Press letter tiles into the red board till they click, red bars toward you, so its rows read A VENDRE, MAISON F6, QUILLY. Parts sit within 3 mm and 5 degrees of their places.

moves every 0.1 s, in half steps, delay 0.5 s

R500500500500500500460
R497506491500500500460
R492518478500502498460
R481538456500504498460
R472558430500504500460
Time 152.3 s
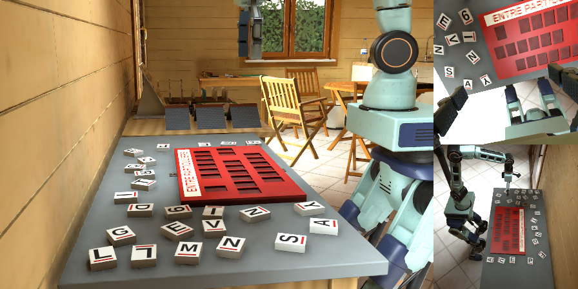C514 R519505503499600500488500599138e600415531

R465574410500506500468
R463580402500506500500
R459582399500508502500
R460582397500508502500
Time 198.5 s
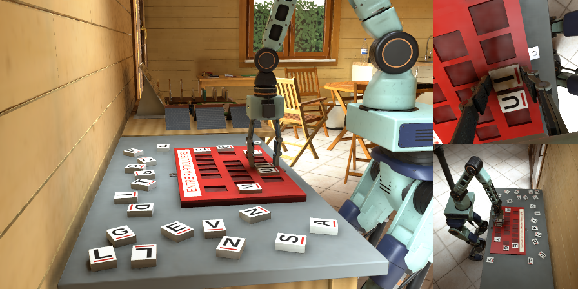C514 R533578544499600500599501513066e568427541

R500450500e548476505
R502462502e535484498
R500478500e521492498
Re506498499
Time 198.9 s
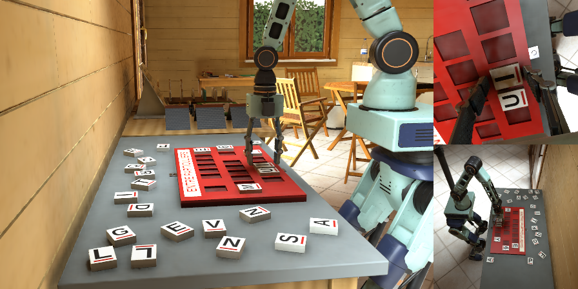C514 R533576544500600500599500513066e572425540

hold
hold
R500500500498500500500 B503502500
B510508500
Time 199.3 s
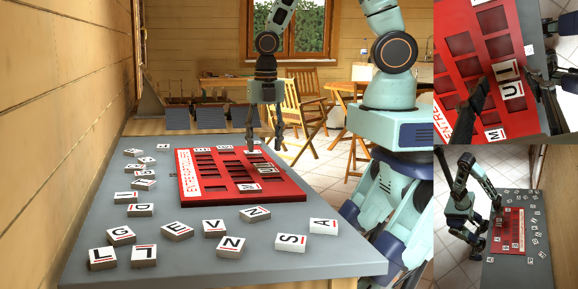C514 R533566545499600501599501513066e581421540

B520517500
B530524500
B535528500
B537529500
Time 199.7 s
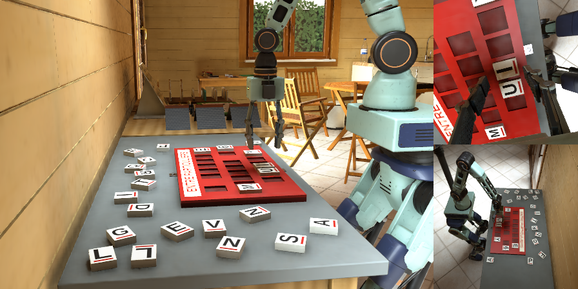C514 R533566544500600500599500513066e580421540

B533527501
B526522501
B516513500
B506504500
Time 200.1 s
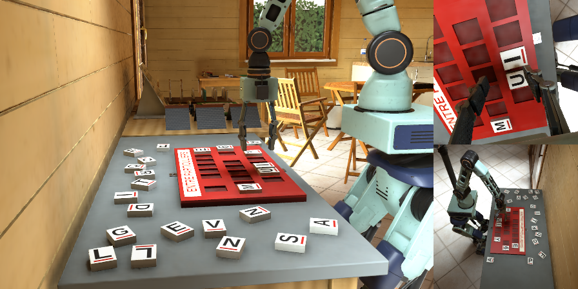C514 R525565535499600499599501513066e570421530

hold
hold
hold
hold
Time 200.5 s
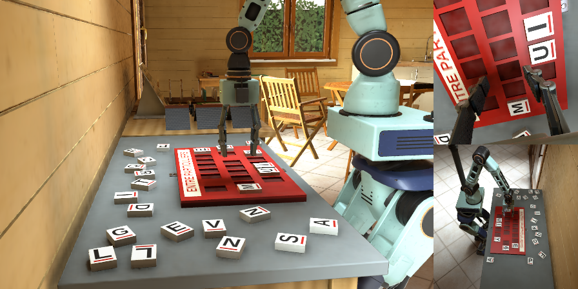C514 R512566523500600500599500513066e559421519

R498500498
R491500484500492500500
R480502466500482500500
R463506436500470500500
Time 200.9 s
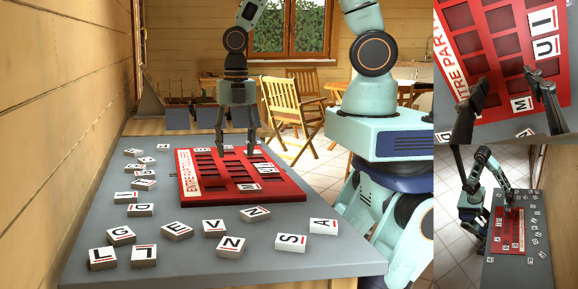C514 R512566523500600500599500513066e559421519

R447506411500456500500
R436506393500448500500
R433508388500446500500
R431508384500444502500
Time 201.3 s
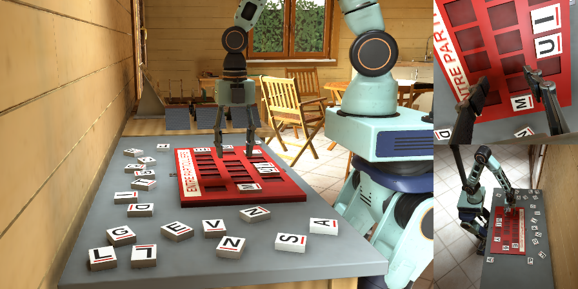C514 R509566517500600500597500522066e558422518

R433508384498444502500
R431508384498444502500
R431508386500444502500e443550467
R433508386500444502500
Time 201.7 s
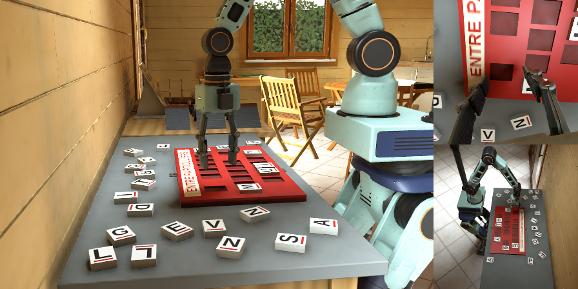C514 R497567497500600500584500554066e547427511

R431506384498444502500
R433508384498446502500
R432508382498444502500
R431510384498444502500
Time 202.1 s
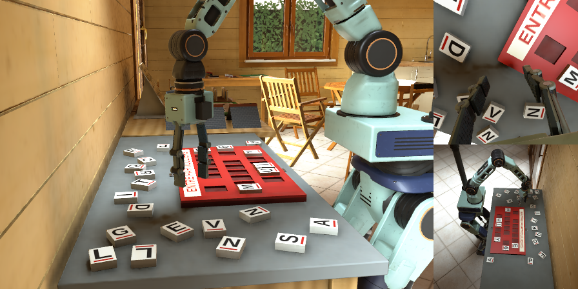C514 R482569472500600500554500584066e535436503

R433510386498446502500
R436510391500448502500
R442512402499452504500
R455514425497464504500
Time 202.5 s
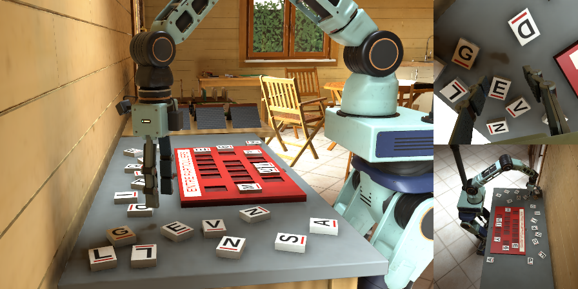C514 R466570446501600500514500599066e523452493

R470516452497478504500
R482512474498488502500
R492504490500496502500
hold
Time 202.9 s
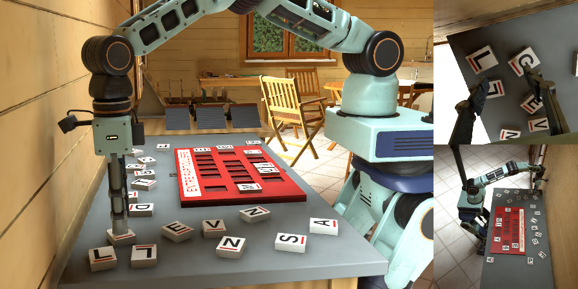C514 R452573421501600500472500596066e516475477

R500498500
hold
hold
R500512502
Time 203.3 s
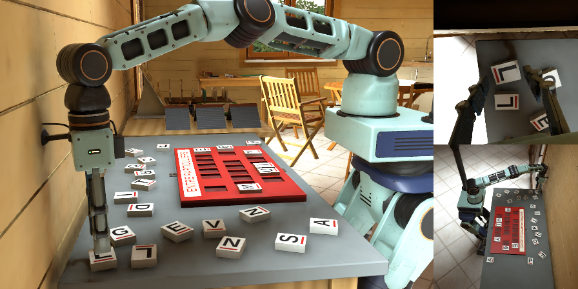C514 R449575416500600500465500594066e515486470

R502528502500502500500
R502534502
R500528500500502500478
R500518500
